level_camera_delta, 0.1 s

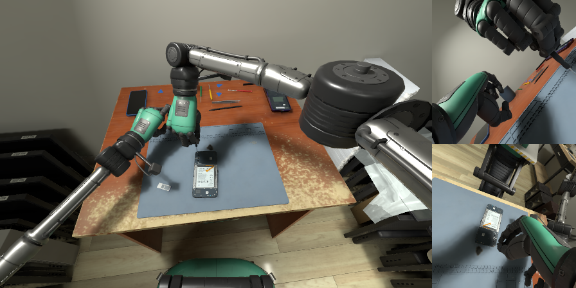R -59 412 332, 12 98 15, -22 17 -96, 0, tips 16 38 124, 21 50 122, 4 48 119, -9 33 67, -19 34 62. L -159 434 431, 24 63 73, -37 76 -53, 10, tips 17 -29 107, 18 -65 108, 7 -44 74, -10 -41 65, -21 -40 59. Base. Head 0 44. Camera 1259, 0 80 60, 100 0 0

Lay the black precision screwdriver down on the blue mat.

R501500501500490500500t500507498i500496499m501498499r500499501l500500500 L500500500500500500499i500500500m500500500r500500500l500500500 B500500500 E500500
